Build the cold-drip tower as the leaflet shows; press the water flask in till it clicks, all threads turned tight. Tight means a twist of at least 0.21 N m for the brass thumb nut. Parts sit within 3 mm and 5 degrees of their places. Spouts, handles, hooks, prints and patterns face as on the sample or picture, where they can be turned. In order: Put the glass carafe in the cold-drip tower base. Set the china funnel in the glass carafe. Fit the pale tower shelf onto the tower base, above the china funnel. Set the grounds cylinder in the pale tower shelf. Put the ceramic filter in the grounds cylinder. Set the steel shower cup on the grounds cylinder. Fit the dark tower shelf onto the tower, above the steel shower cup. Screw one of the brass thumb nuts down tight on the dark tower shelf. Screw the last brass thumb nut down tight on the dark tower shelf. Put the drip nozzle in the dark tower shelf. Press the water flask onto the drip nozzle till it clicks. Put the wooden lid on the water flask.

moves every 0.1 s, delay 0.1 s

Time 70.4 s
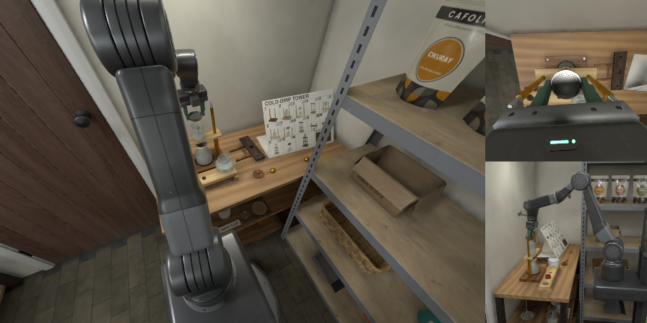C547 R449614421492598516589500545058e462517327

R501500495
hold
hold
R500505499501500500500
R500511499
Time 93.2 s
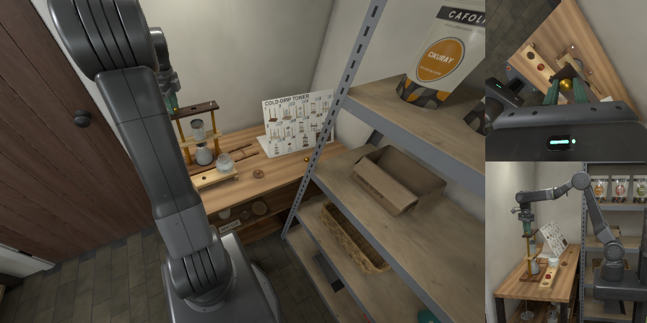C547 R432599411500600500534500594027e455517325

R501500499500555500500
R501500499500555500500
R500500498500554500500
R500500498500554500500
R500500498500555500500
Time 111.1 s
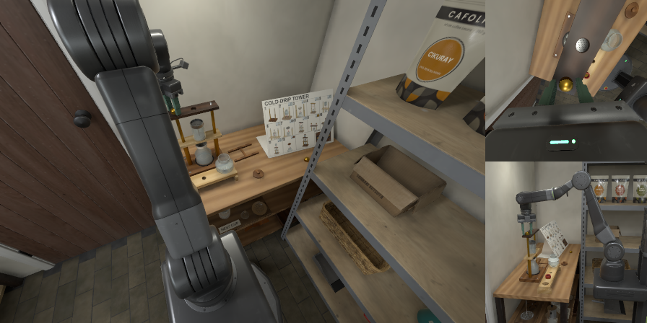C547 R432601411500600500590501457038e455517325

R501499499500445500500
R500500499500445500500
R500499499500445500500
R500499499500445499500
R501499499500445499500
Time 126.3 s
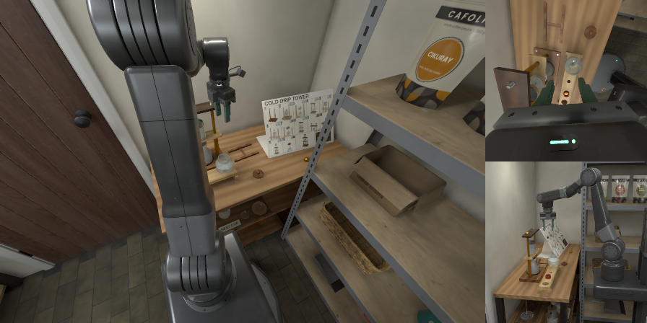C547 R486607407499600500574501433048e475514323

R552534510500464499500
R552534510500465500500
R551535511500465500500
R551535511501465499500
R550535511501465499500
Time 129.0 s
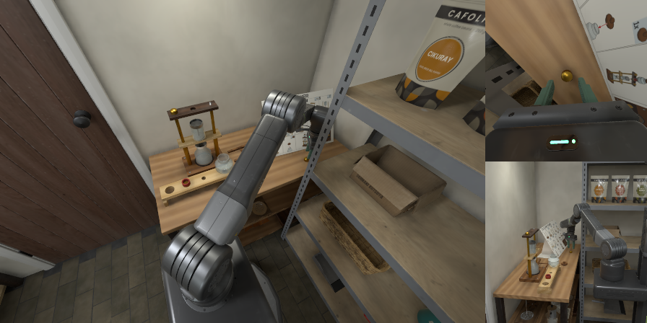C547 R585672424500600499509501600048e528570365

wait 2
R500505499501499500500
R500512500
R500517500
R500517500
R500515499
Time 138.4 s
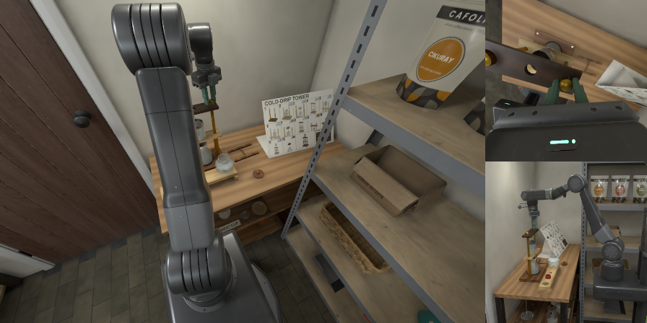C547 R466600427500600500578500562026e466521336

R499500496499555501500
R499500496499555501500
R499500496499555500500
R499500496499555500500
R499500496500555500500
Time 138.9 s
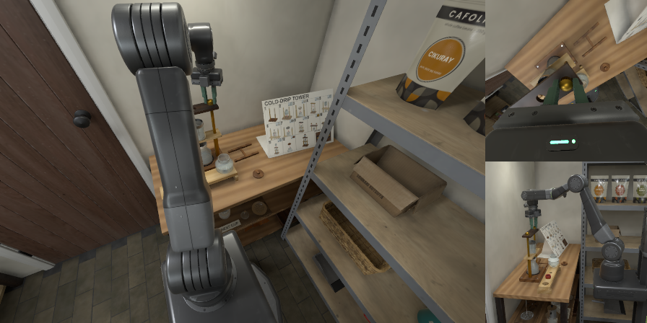C547 R466600427500600500595500468026e466521336

R499500496500556501500
R498500496500555501500
R498500496499555501500
R498500497499555501500
R498500497500555500500
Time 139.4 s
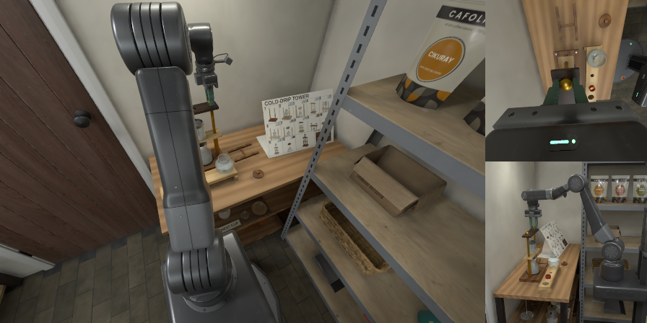C547 R466600427500600500524501403026e466521336

R498500497500555500500
R498500497500555501500
R498500497500555501500
R499500497500554500500
R499500497500545500500
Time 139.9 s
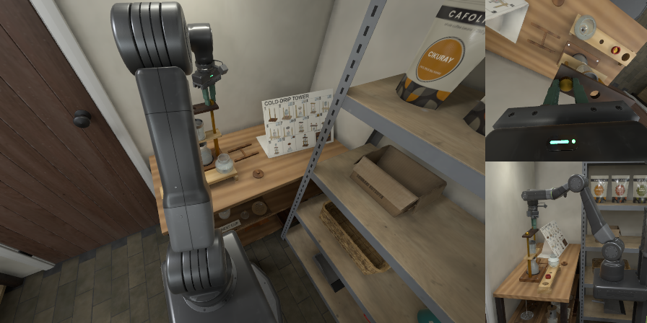C547 R466600427500600501431501428026e466521335

R499500497500534500512
R499500497500519500500
R499500497499507500500
hold
hold
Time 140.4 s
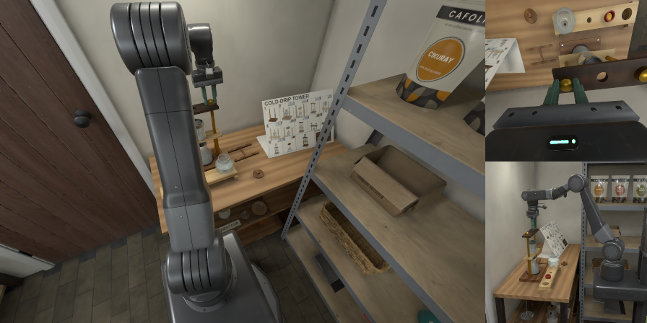C547 R466600427500600500408500461037e466521336

R499499499
R499499499500496500500
R500499499500478500500
R500499499500458501500
R500499499500447501500
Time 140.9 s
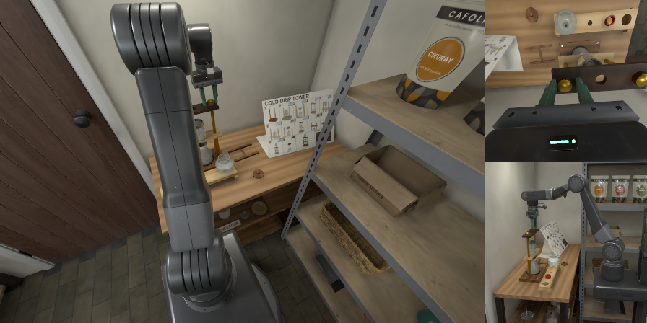C547 R466600427500600500418500442038e466521336

R500499499501445500500
R500499499501445500500
R500499499500445500500
R500500499500445500500
R500500499500445500500
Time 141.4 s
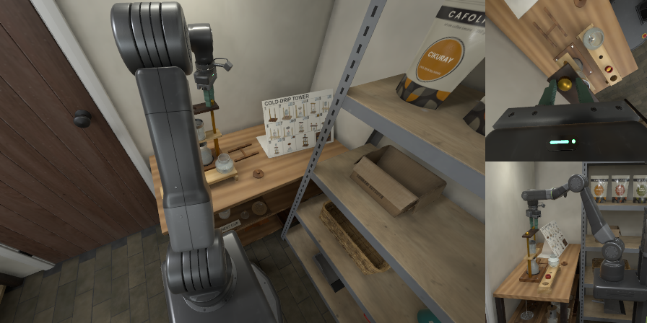C547 R466600427500600500505500400038e466521336

R500499498500445500500
R500499498500445500500
R499499499500445500500
R500499499500445500500
R500499499500445500500
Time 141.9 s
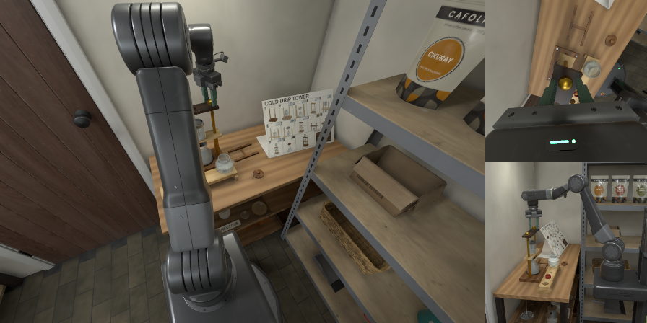C547 R466600427499600500587500452038e466521336

R500499498500445500500
R500499498500444500500
R500499499500444500500
R500499499500445500500
R500500499500445500500
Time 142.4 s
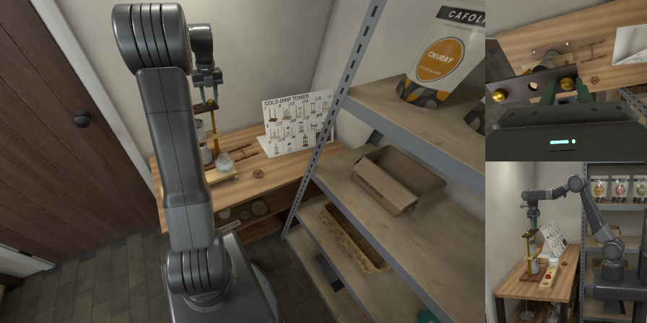C547 R466600427500600499587501549038e466521336

R500500498500445500500
R500499499500445500500
R500499499501445500500
R500499499501445500500
R500499498500445500500
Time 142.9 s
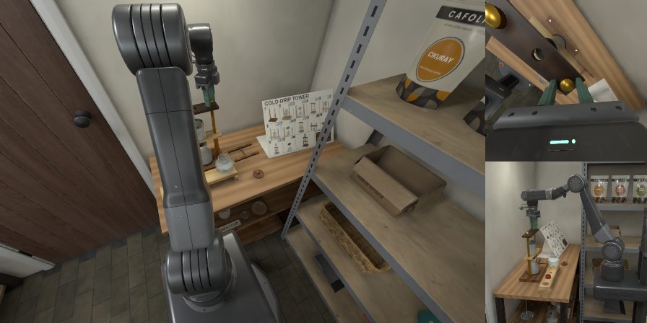C547 R466600427500600500504500600038e466521336

R499499499500445500500
R499499499500445500500
R500499499500447500500
R500499499500455500500
R500499499501466500500
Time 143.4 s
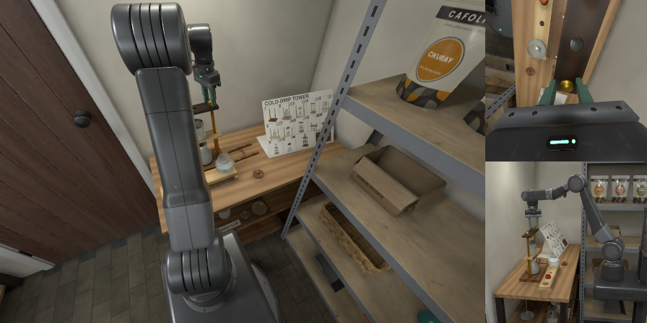C547 R466600427500600500419501559038e466521336

R500499499501481500500
hold
hold
R500499499500500500462
hold
hold
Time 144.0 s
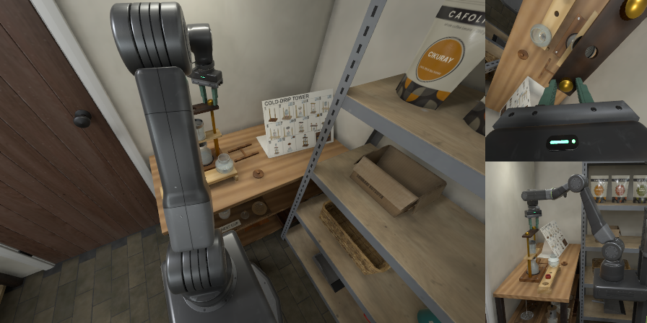C547 R466600427500600500407500538038e466521336

hold
hold
hold
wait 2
R500500499500523500500
R500500499500545500500
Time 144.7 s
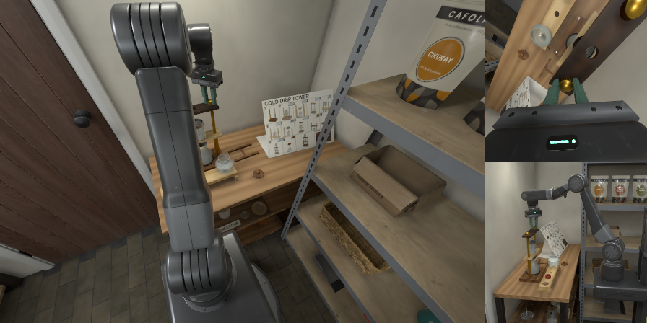C547 R466600427500600500413500549026e466521336

R500500498500554500500
R500500498500555500500
R500500498500556500500
R500500498500555500500
R501500497500555500500
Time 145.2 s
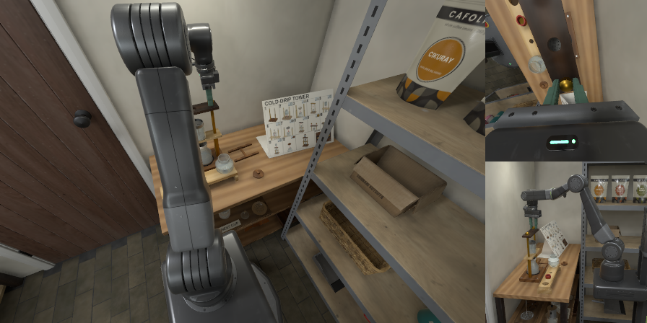C547 R466600427500600500495500600026e466521336

R501500497500555500500
R501500496500555500500
R500500496499556500500
R500500496499556500500
R500500496499555500500
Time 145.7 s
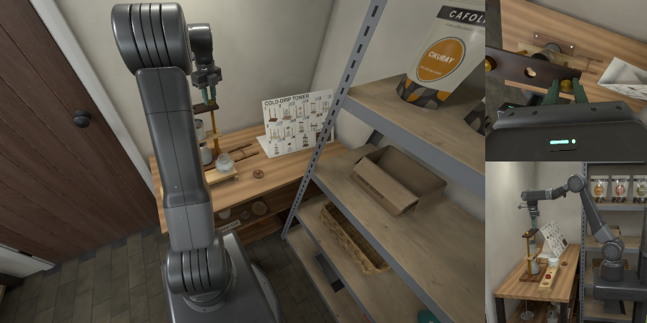C547 R466600427500600500582500557026e466521336

R500500495499555500500
R499500495499555500500
R499500495499555501500
R499500495500555501500
R499500495500555501500
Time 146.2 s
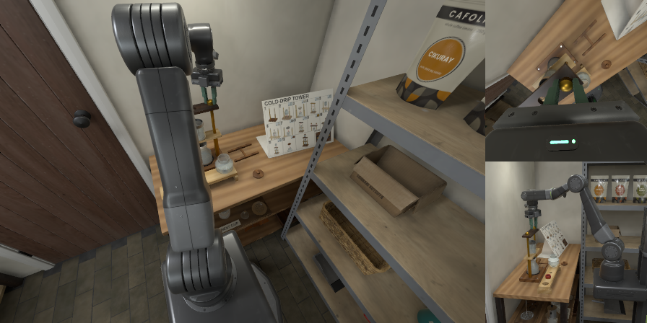C547 R466600427500600500592500461025e466521336

R498500495499555501500
R498500496499555501500
R498500496500555501500
R498500496500555501500
R497500496500555501500
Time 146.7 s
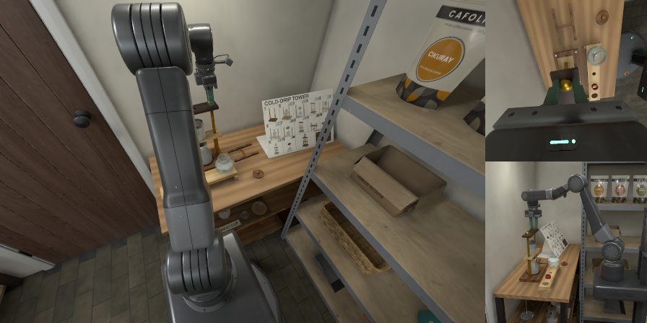C547 R466600427500600500515500401025e466521336

R497500497500555501500
R497500497500555501500
R498500497500555501500
R498500497500554501500
R498500498501545500500
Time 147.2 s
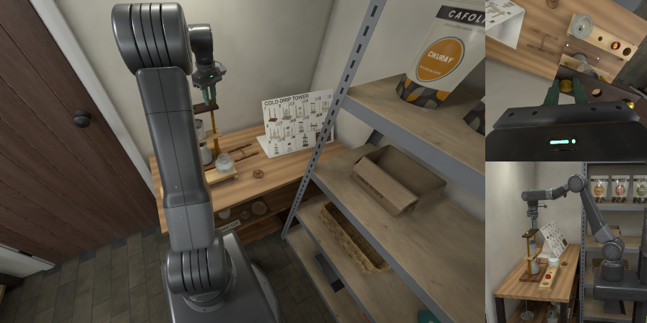C547 R466600427500600500425500434025e466521336

R498500498500534500512
R498500498500519500500
hold
hold
hold
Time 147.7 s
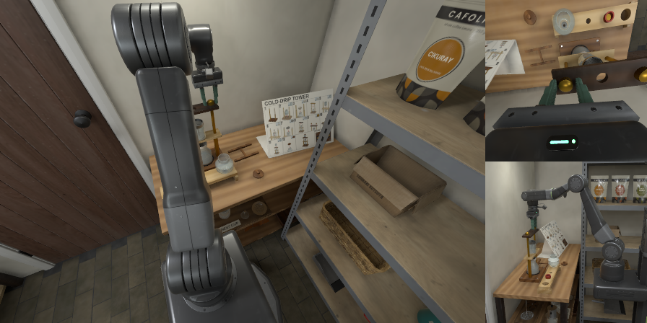C547 R466600427500600500408500462037e466521336

hold
R500499499501496500500
R500499499500478500500
R500499498500457500500
R500499499500447500500
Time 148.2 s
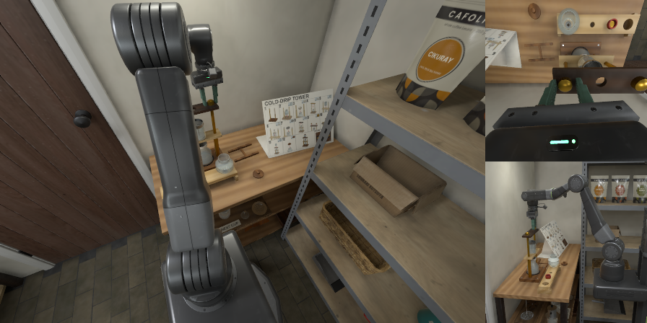C547 R466600427500600500425500434037e466521336

R500499499500445500500
R500499499500445500500
R500499498500445500500
R500499498500445500500
R499499499500445500500
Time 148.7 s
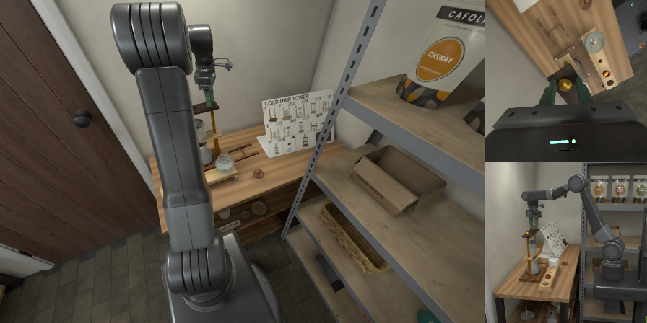C547 R466600427500600500516500401037e466521336

R499499499500445500500
R500499499500445500500
R500499499500445500500
R500500499500445500500
R500500498500445500500
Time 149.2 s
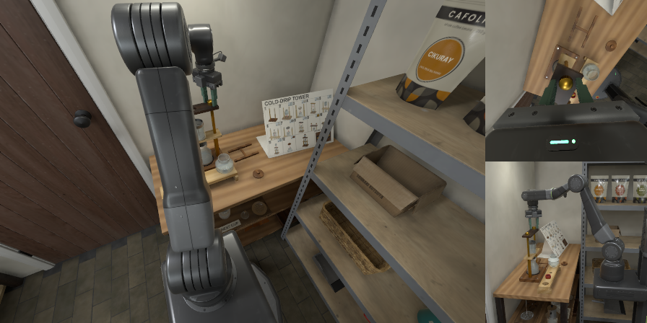C547 R466600427499600500592501461037e466521336

R500499498500445500500
R500499499500445500500
R500499499500445500500
R500499499500445499500
R500499499500445499500
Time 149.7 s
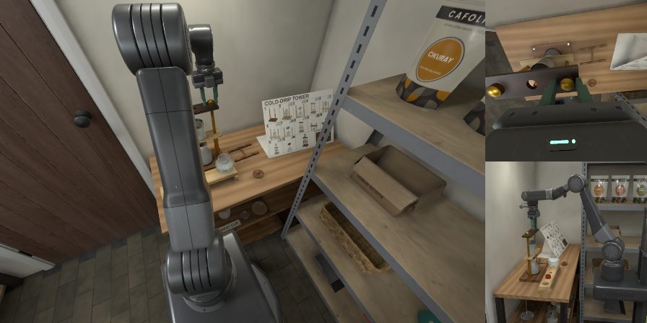C547 R466600427500600500582500557037e466521336

R500499499500445500500
R500499499500445500500
R500499498500445500500
R499499498500445500500
R500499499500445500500
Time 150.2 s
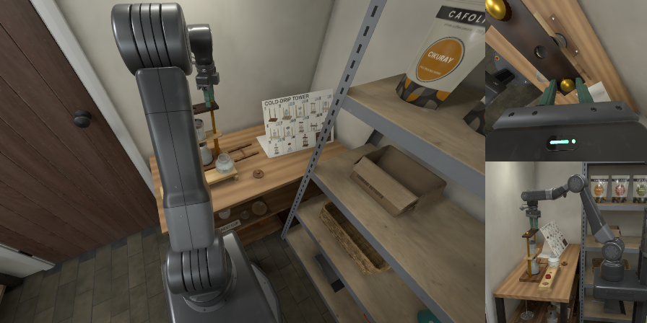C547 R466600426500600500495500600037e466521336

R500499499500445500500
R500499499500445500500
R500499499500446500500
R500499499500455500500
R500500499500466500500
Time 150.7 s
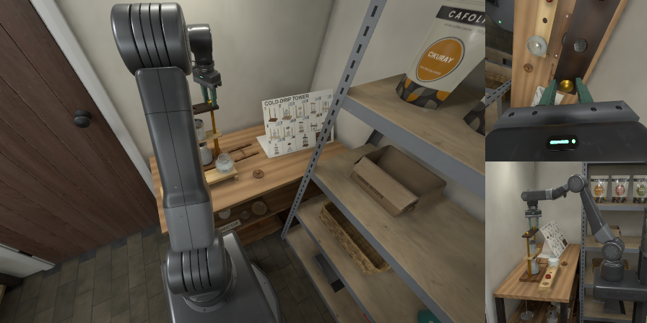C547 R466600427501600500415501553037e466521336

R500500499500481500500
hold
hold
R500499499501500500462
hold
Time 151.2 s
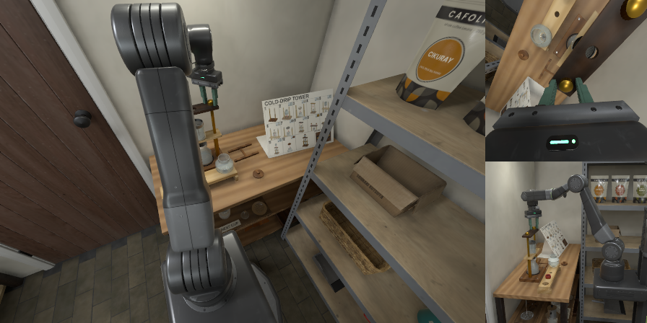C547 R466600427501600500407501538037e466521336

hold
hold
hold
hold
R500499498500523500500
R500499498500545500500
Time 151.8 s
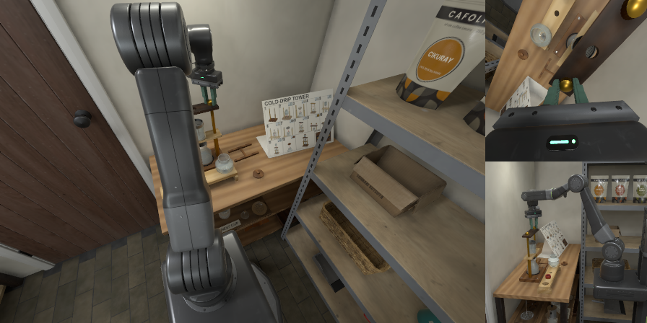C547 R466600427501600501413500549026e466521336

R500499498500554500500
R500499498500555500500
R500499498500556500500
R500499497500556500500
R500499497500555500500
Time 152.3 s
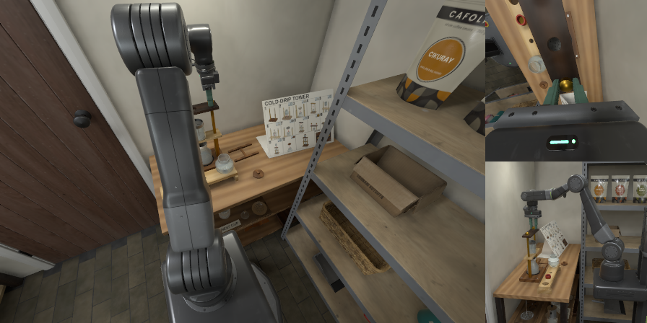C547 R466600427501600500495500600026e466521336

R500499497500555500500
R500499497500556500500
R500499496500556500500
R500499496500555500500
R500499496500555500500
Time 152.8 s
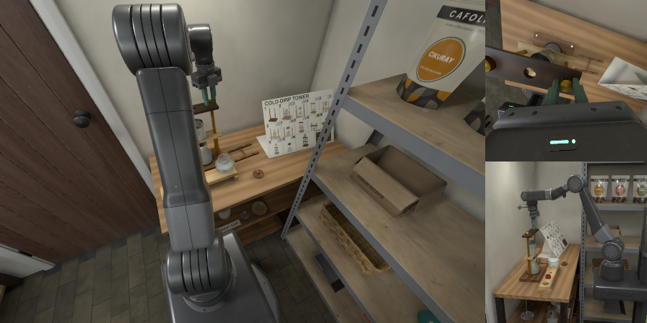C547 R466600427500600500582500557026e466522336

R500499495500556500500
R499499495500556500500
R499499495500555500500
R499499495499555500500
R498499495499555500500
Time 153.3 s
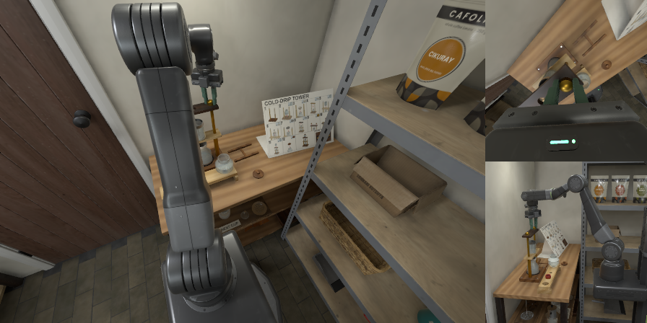C547 R466600427500600500592500461026e466521336

R498499495499555501500
R498499495499556501500
R498499496500556501500
R497499496500555501500
R497499496500555501500
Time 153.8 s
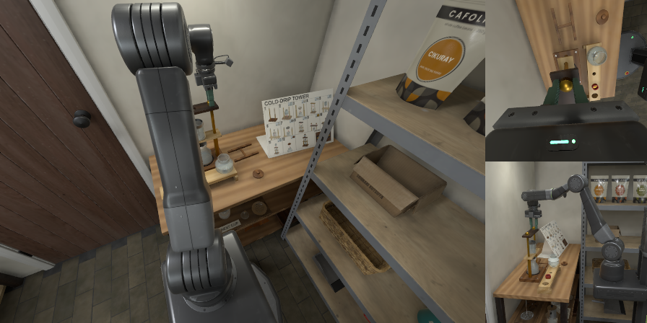C547 R466600427500600500515500401026e466521336

R497499497500555501500
R497499497500555501500
R497499497500555501500
R497499498501554500500
R497499498501545500500
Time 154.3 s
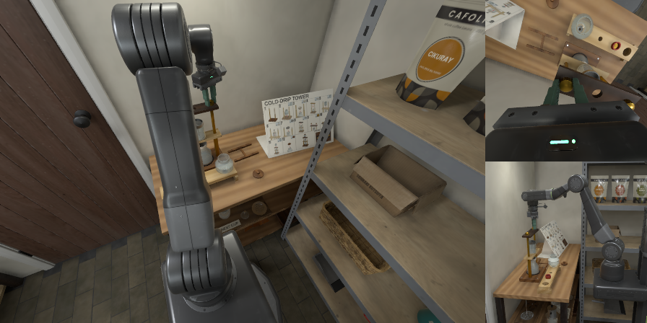C547 R466600427500600500425500434026e465521336

R498499498501534500512
R498499498501519500500
R498499498500507500500
hold
hold
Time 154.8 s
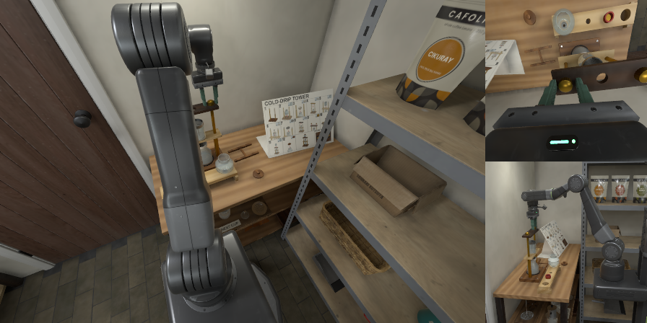C547 R466600426500600500408500462038e466521336

hold
R500499499501496500500
R500499499501477500500
R500499499500457500500
R500500499500447500500
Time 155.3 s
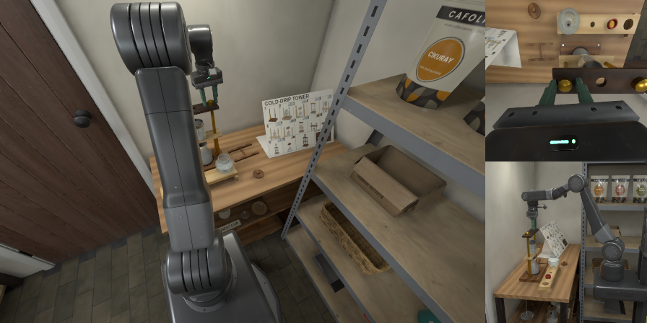C547 R466600427500600501425500434038e466521336

R500500499500446500500
R500499498500445500500
R500499498500445500500
R500499499500445500500
R500499499500445500500
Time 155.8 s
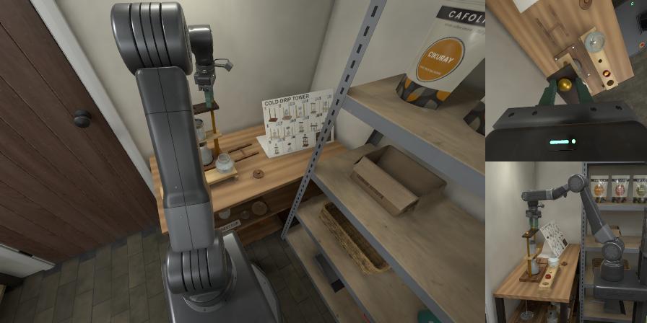C547 R466601427500600500515501401038e466521336

R500499499500445500500
R500499499500445500500
R499499499500445500500
R499499499500445500500
R500499498500445500500
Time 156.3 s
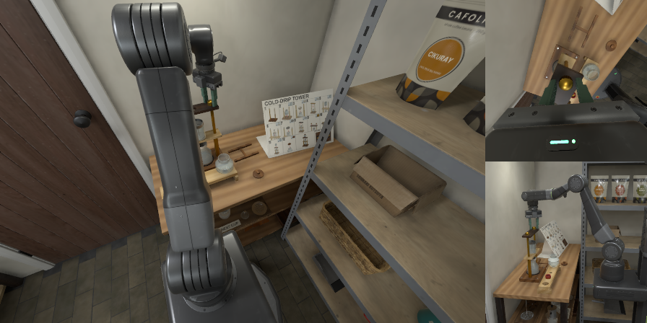C547 R466600427499600500592501461038e466521336

R500499498500445500500
R500499499500445500500
R500499499500445500500
R500499499500445500500
R500499499500445500500
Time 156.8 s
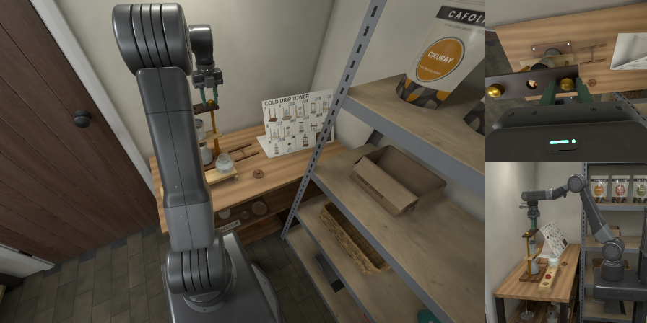C547 R466600427500600499582501557038e466521336

R500500499500444500500
R500500499501444500500
R500499498501445500500
R500498498500445500500
R500499499500445500500
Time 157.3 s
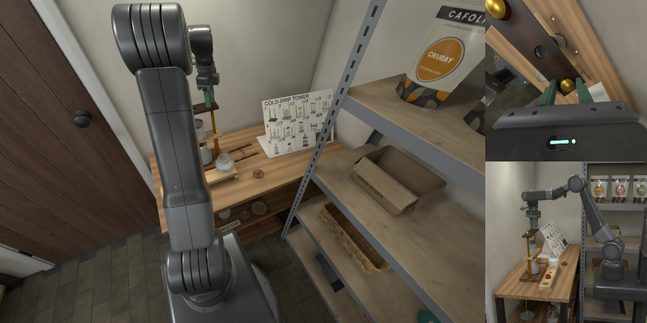C547 R466600426500600500494500600038e466521336

R500500500500445500500
R500499499500445500500
R499499499500447500500
R500499499501455500500
R500499499501466500500
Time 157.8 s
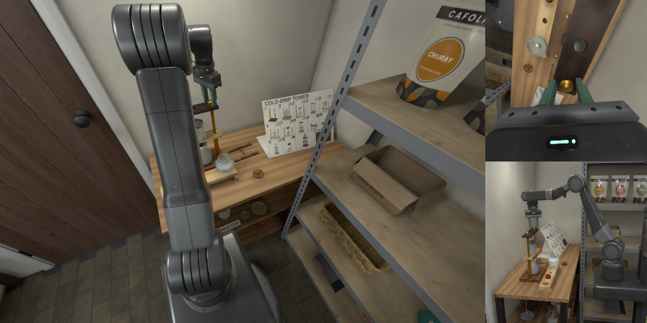C547 R466601427500600500415500553038e466521336

R500499498500481500500
hold
hold
R500499499500500500462
hold
hold
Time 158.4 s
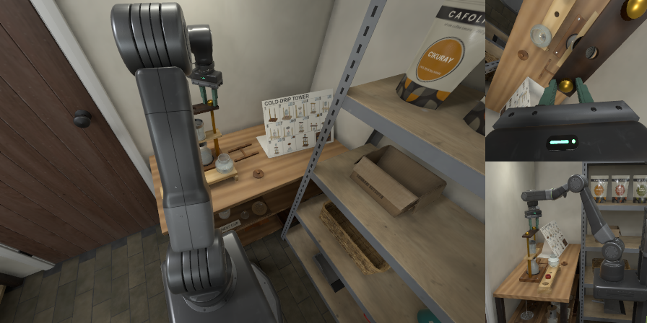C547 R466601427500600500407500538038e466521336

hold
hold
hold
R500499499501523500500
R500499499501546500500
R500499499500555500500
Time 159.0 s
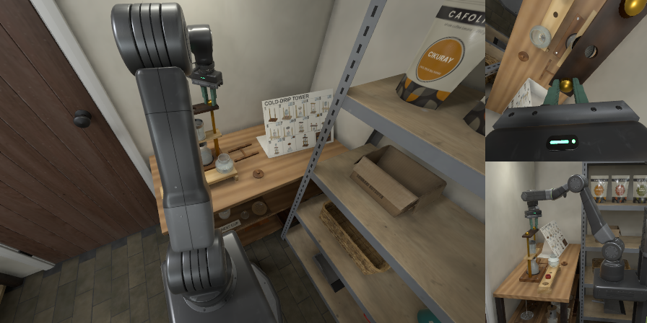C547 R466601427500600500418500557026e466521336

R500499498500555500500
R500499498500555500500
R501499498500555500500
R501499497500555500500
R501499497500555500500
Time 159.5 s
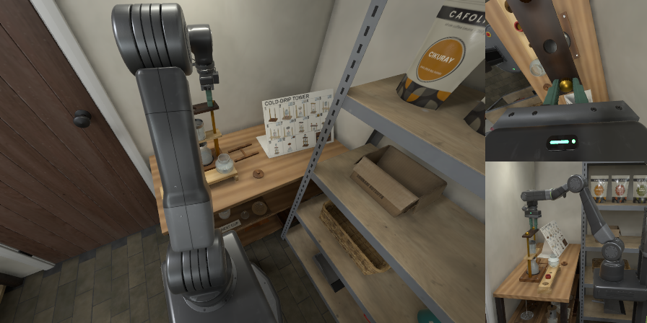C547 R466601427500600500505500600026e466522336

R501499496500555500500
R501499496500555500500
R501499496500556499500
R500499495499556499500
R500499495499555500500
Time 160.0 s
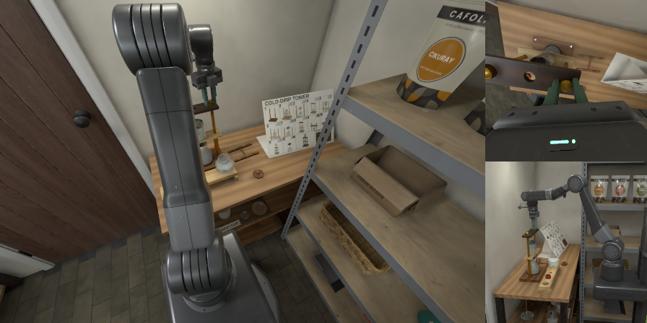C547 R466601427500600500588500548026e466522336

R500499495499555500500
R499499495499555500500
R499499494499555500500
R498499495499555500500
R498499495499555500500
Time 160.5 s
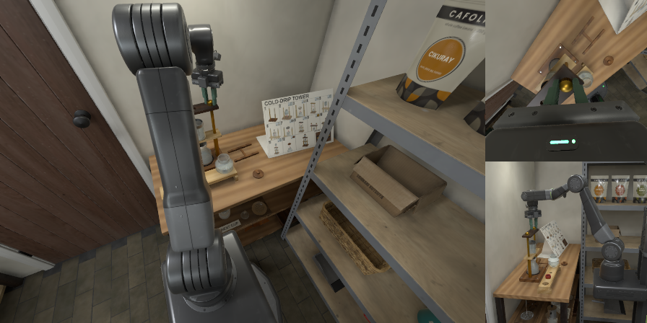C547 R466601427500600500587500451026e466521336

R498499495499555501500
R497499495500555501500
R497499496500555501500
R497499496500555501500
R497499496500555501500
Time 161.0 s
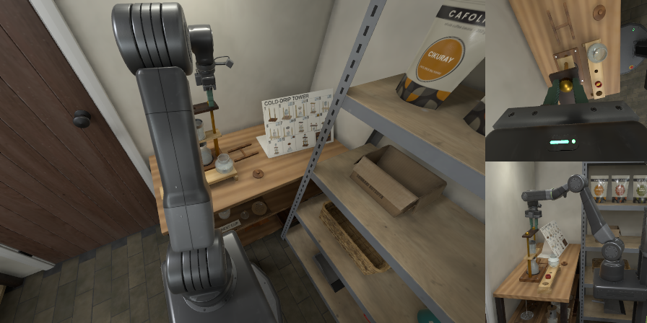C547 R466601427500600500505500400026e466521336

R497499497500555501500
R497499497500555501500
R497499498500553500500
R497499498500545500500
R497499498501534500512
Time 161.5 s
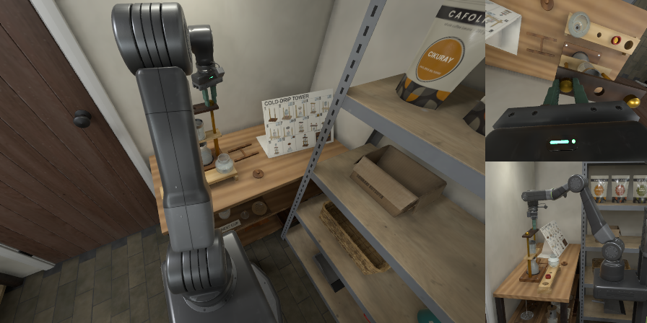C547 R466601427500600500419500441026e465521336

R497499499501519500500
hold
R498499499
hold
hold
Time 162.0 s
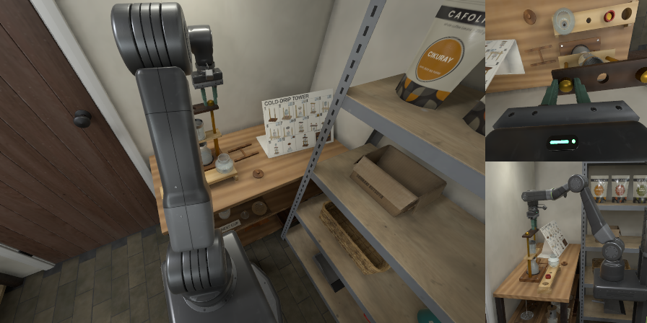C547 R466601427500600501408501462038e466521336

R500499498500496500500
R500499498500477500500
R500500499500457500500
R500499499500447500500
R500499499500445500500
